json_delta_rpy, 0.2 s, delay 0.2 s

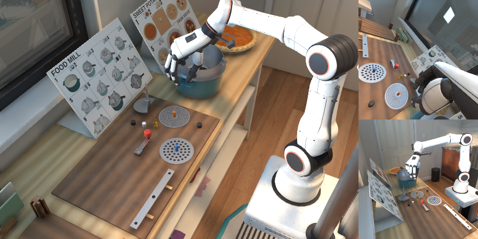R 561 -85 168, 9 7 -99, 76 64 11, 21, tips 21 46 176, 34 88 178, 9 88 178, -14 57 94, -30 56 85. Camera 67 851 999, 34 -63 -70, -88 -47 -1

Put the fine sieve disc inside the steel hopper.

{"arm": {"position": {"x": 3.3, "y": 15.4, "z": -32.5}, "rotation": {"roll": -1.1, "pitch": 1.4, "yaw": 0.0}}}
